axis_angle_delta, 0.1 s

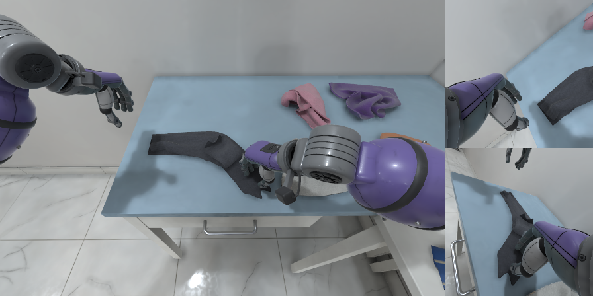R 410 -82 848, 0 0 -100, 80 60 0, 31, tips 15 24 124, 21 70 125, 4 71 125, -13 71 121. L 526 244 953, 0 0 -100, -100 9 0, 40, tips 15 -19 124, 21 -74 126, 4 -75 125, -13 -75 121. Base. Head 0 52. Camera 174 0 1264, 62 0 -78, 0 -100 0

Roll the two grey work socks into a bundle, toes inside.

right position: 0.0 0.0 -0.6; gripper: 3.2; thumb: 0.0 0.0 0.0; index: 0.0 0.0 0.0; middle: 0.0 0.1 0.0; ring: 0.0 0.0 0.0
left gripper: 4.0; thumb: 0.0 0.0 0.0; index: -0.1 0.0 0.0; middle: 0.0 0.0 0.0
head: 0.0 -0.1
